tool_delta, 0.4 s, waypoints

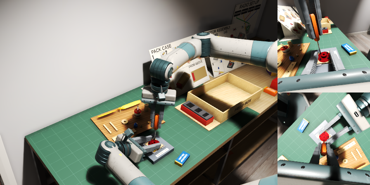R 105 708 828, 1 100 -1, -99 1 15, 20. L 99 787 802, 70 37 61, 66 0 -75, 45. Base. Camera 835, 3 56 83, 100 -5 0

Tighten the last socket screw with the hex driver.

R499501504499499486480 L499500501500500500500 B500500500
